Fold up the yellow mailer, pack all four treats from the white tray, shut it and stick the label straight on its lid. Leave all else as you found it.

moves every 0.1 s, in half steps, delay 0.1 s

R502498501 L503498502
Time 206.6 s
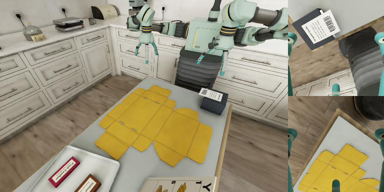C540 R503589458501600500587500451142t500418647i571541647m429541647e480553520 L591580407500600500412500548142t500582647i571459647m429459647e660532396

hold
hold
hold
hold
R504496501
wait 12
R504496501500498500500t500501500i499500500m501500500 L501498498t500499500i499501500m501501500
R515494496499484502500t500509500i492496500m508496500 L495496496500502503500t500495500i496503500m504503500
R529490491499470502500t500512500i490494500m510494500 L489496492501506506500i496502500m504502500
R541488488499458502500t500511500i491494500m509494500 L482494487501508508500t500495500i496502500m504502500
R547486487499454502500t500508499i491495499m509495499 L477494484503510510500t500496500i496502500m504502500
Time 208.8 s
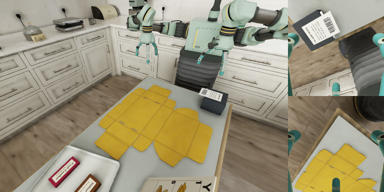C540 R504589457500600500591500458131t500426647i563537647m436537647e480553519 L590579406499600500413499549140t500578647i567461647m433461647e660532396

R545486486499454502500t500506500i491495500m509495500 L474492481502512511500i496502500m504502500
R545486486499452502500t500505500i491495500m509495500 L471492482502514511500t500498500i496502500m504502500
R545486486499452502500t500506500i490494500m510494500 L468492479503514512500t500497500i496502500m504502500
R545486486499452502500t500507500i490494500m510494500 L468494479503514512500i496502500m504502500
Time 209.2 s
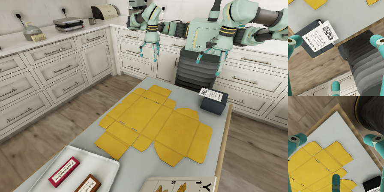C540 R511587455499600499599500483108t500436647i553531647m447531647e481550515 L586579403493600502417493555129t500574647i562464647m438464647e658533396

R545486486499454502500t500508500i490494500m510494500 L468494479503514512500t500497500i497502500m503502500
R545486486499454502500t500508500i490494498m510494498 L468492479502514514500t500497500i497502500m503502500
R545486486499452502500t500508500i490494494m510494494 L468492479502512514500t500497500i496502500m504502500
R547488487499452502500t500508500i490494490m510494490 L468492479502512514500t500497500i496502500m504502500
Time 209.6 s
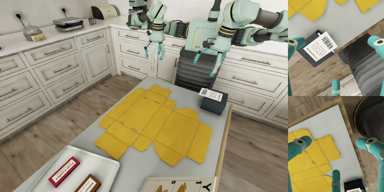C540 R518585452499600498599502511084t500445647i541524646m459524646e483547509 L580578399487599505422487561120t500570647i558466647m442466647e656535395

R545488486499452502500t500508500i489494488m511494488 L468492479502512511500t500497500i496502500m504502500
R545488486498454503500t500512494i491495492m509495492 L469492478502514511500t500497500i496502500m504502500
R545488486499454504500t500512490i497498495m503498495 L468492479501514513500t500496500i496502500m504502500
R544488487500454503500t500512488i498498498m502498498 L468494479502514514500t500496500i496502500m504502500
